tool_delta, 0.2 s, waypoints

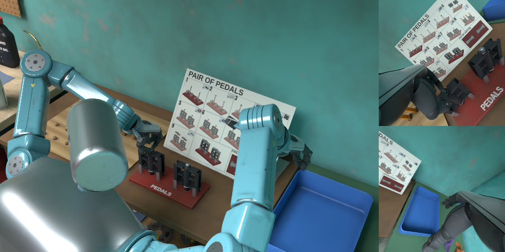R 220 706 756, 0 100 0, 83 0 56, 96, tips 15 -12 123, 21 106 124, 4 106 125. L -116 950 1118, 0 100 0, -63 0 -78, 2, tips 17 -34 106, 18 -57 107, 7 -44 68. Base. Camera 1067, 1 60 80, 100 -1 0

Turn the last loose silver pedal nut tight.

R500500501500500498500t500500500 L500498500500500553498t501495497i501507497m500500498 B500500500
